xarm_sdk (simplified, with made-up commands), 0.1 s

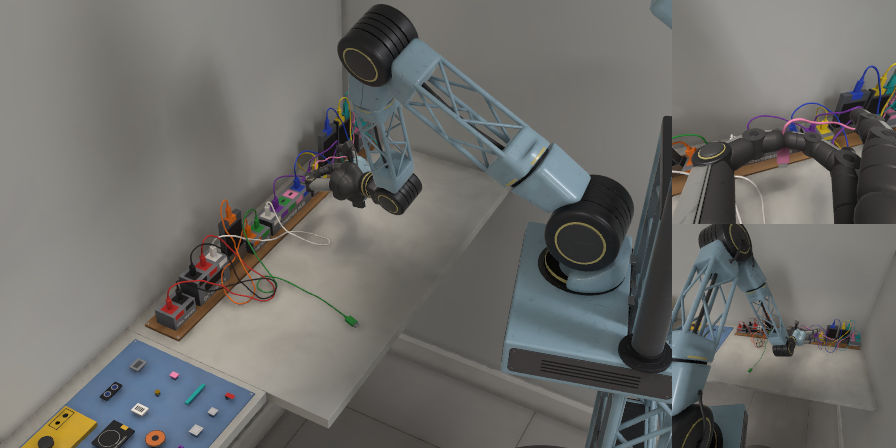R 697 -387 973, 83 -48 -28, -51 -85 -7, 0, tips 0 -11 159, 30 95 176, 0 7 162, -30 95 177. Base. Camera 122 1434 2290, 22 -76 -61, -96 -27 -2
arm.set_servo_cartesian([697.4, -386.6, 972.9, -165.6, -73.0, -44.8])
arm.set_gripper_position(0)
arm.move_thumb(0.0, -11.3, 158.7)
arm.move_index(30.3, 94.7, 176.0)
arm.move_middle(0.0, 7.4, 161.6)
arm.move_ring(-30.3, 94.9, 176.6)
base.move(0.0, 0.0, 0.0)

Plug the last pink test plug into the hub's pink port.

arm.set_servo_cartesian([743.6, -380.5, 961.2, -138.1, -86.8, -65.1])
arm.set_gripper_position(3)
arm.move_thumb(0.0, 10.4, 142.6)
arm.move_index(30.3, 95.0, 175.5)
arm.move_middle(0.0, -26.6, 132.4)
arm.move_ring(-30.3, 94.8, 176.7)
